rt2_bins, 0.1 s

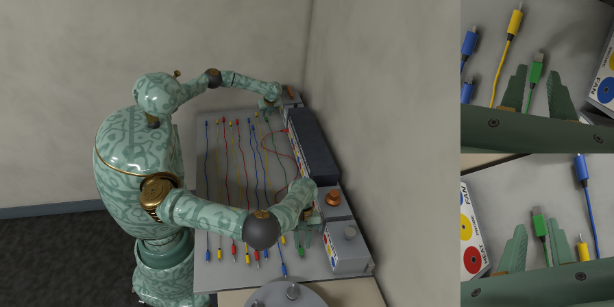R 516 -346 50, -8 -39 -92, -98 20 0, 26. L 643 424 50, 1 39 -92, 100 -4 0, 26. Base. Camera 216 -813 989, 12 72 -68, 97 -23 -7

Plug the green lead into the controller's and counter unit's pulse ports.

0 128 128 123 128 128 128 196 128 128 123 128 128 128 196 128 128 128
